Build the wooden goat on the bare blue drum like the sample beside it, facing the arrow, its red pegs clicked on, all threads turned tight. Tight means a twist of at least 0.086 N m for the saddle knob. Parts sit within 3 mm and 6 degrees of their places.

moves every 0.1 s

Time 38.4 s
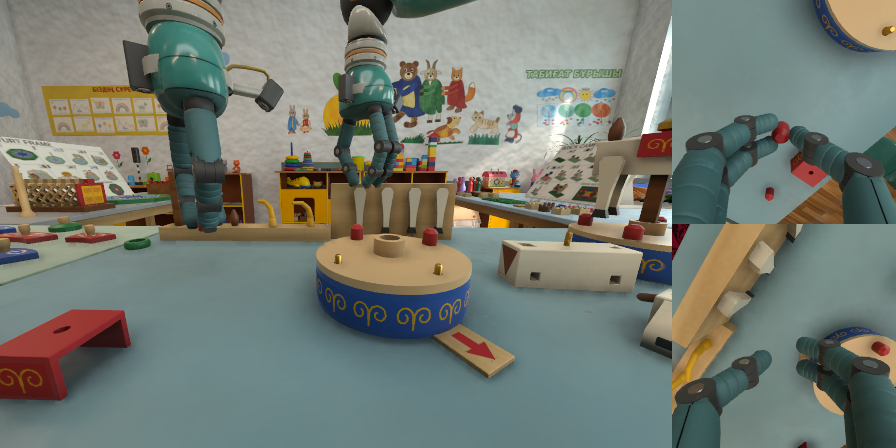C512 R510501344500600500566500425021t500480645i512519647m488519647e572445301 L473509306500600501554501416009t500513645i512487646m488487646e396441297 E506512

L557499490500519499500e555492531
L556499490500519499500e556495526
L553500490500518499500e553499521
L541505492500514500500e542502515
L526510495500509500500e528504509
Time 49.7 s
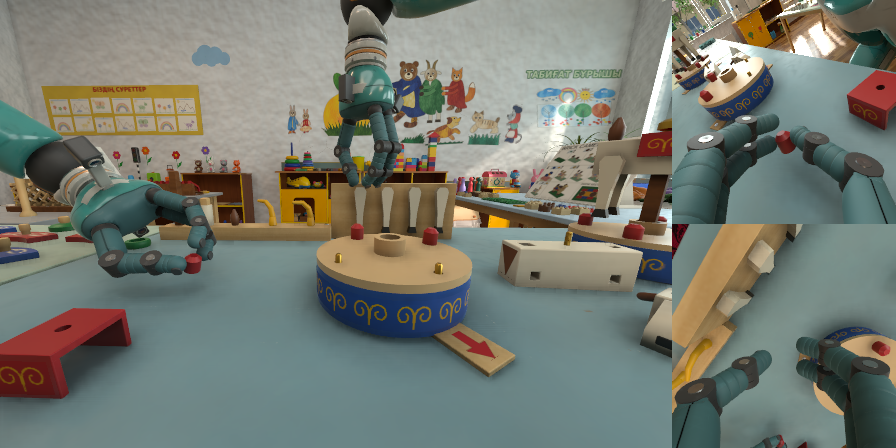C512 R510501344500600500566500425021t500480645i512519647m488519647e572445301 L461521311586536464450545426009t500514645i512488646m488487647e378454282 E506512

L499504501
hold
hold
L500501500
L500503500501500500500
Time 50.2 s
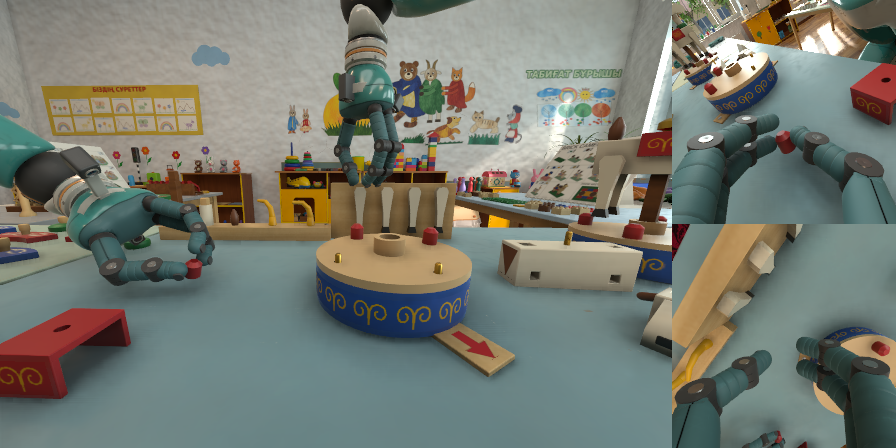C512 R510501344499600500566500425021t500480645i512519647m488519647e572445301 L460523311587535466453546425009t500514645i512488646m488487647e377454282 E506512

L501504499
L501503499501501501500
hold
hold
L500503500
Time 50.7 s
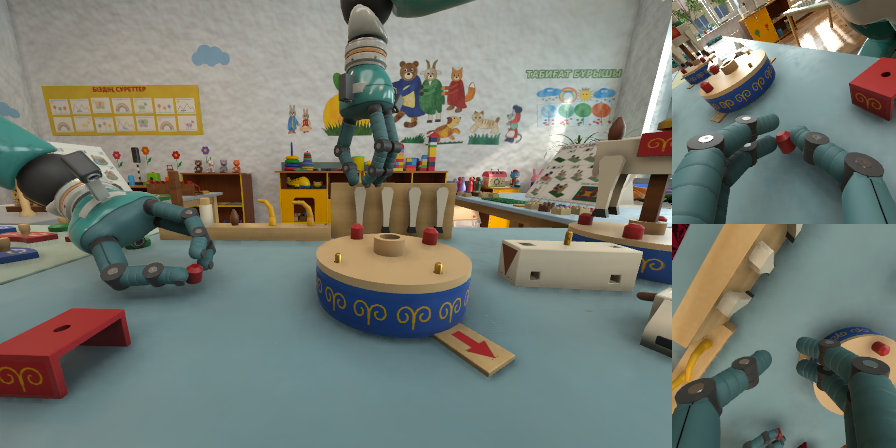C512 R510501344499600500566500425021t500480645i512519647m488519647e572445301 L461524311587536466452546426009t500514645i512488646m488487647e378454282 E506512

L500505500
L500506500
L500505500
L500503500
hold
